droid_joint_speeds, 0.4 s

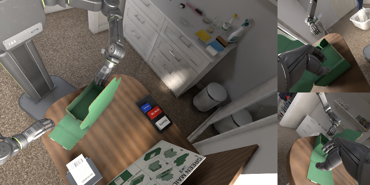R joints 71 69 -96 91 153 -56 -100, 452 -238 86, 2 42 -91, 4 91 42, 42, tips 12 12 104, 18 67 106, 3 67 105, -11 67 102, -23 69 92. L joints 80 49 -94 98 117 -50 -55, 488 108 112, 0 -11 -99, -1 99 -11, 22, tips 13 -22 105, 18 -57 105, 4 -57 105, -10 -57 102, -23 -58 92. Torso joints 732. Base. Camera 797 -266 888, -11 51 -86, 82 54 22

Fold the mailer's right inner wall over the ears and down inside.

[0.00, 0.00, 0.00, 0.00, 0.00, 0.00, 0.00, 0.48, 0.000, 0.000, 0.000, 0.000, 0.000, 0.000, 0.000, 0.000, 0.000, 0.000, 0.000, 0.000, 0.000, 0.000, 0.000, 0.20, 0.16, -0.29, 0.51, -0.95, 0.44, 1.49, 0.73, 0.000, 0.000, 0.000, 0.000, 0.000, 0.000, 0.000, 0.000, 0.000, 0.000, 0.000, 0.000, 0.000, 0.000, 0.000, 0.000, 0.000, 0.000, 0.000]
